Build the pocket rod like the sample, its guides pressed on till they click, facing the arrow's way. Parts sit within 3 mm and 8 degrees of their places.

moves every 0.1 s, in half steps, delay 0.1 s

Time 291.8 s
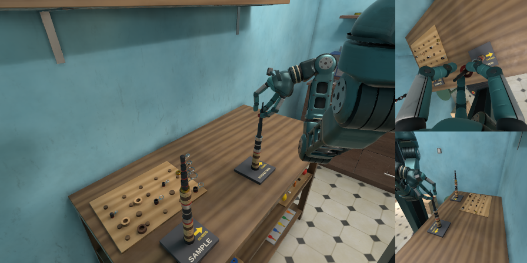C529 R556579437452587511585549481023t500481652i517510653m482510653e588592392

R499502499500500497500
R497504500500500494500i474485483
R497506500m527485482
R499510499i474485482
R499512499
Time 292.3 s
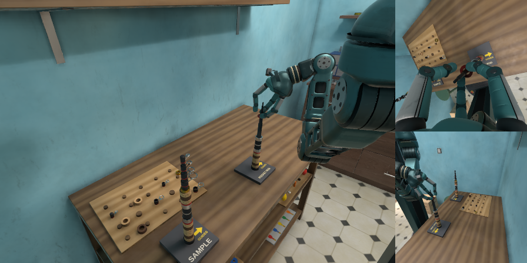C529 R556580437454588511586547481023t500481652i517510653m482510653e587592392

R500510500m527484482
R500512500i473485482m528484481
R500512500
R500512500i473484481
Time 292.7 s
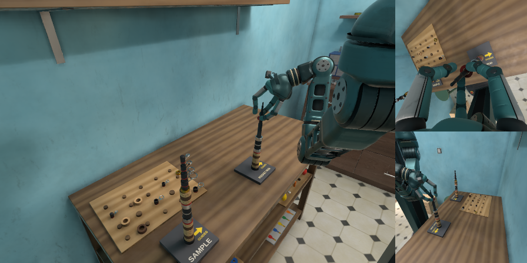C529 R556582437454588511586547481023t500481652i517510653m482510653e587593391

R500510500
R500510500497500500500m529484480
R500510500494500500500i472484481
R499512501494500500500
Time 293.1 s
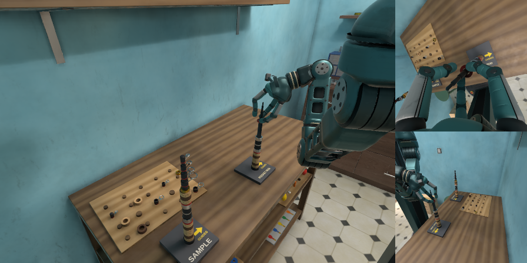C529 R556584437454588510586547481023t500481652i517510653m482510653e587595390

R499512501494500500500i472484480
R500510500m529483479
R500510500496500501500m530483479
R500512500494500500500i471483480
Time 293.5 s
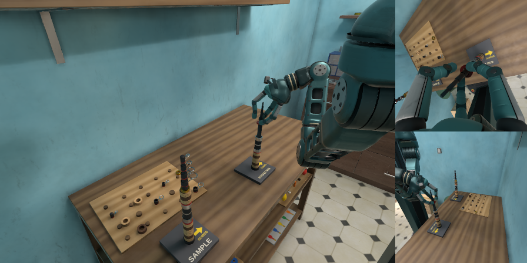C529 R556587437454589507586546479023t500481652i517510653m482510653e586595389

R500512500494500500500
R500512500494500500500i471483479m530483478
R500510500494500500500
R500510500496500501500m531482478
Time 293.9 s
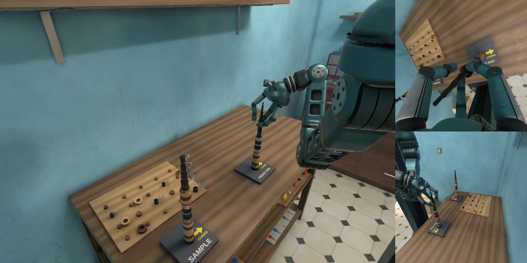C529 R556589437454589503586545477023t500481652i517510653m482510653e586595389

R500510500496500501500
R500510500i470483478m531482477
R500510500
R499512499
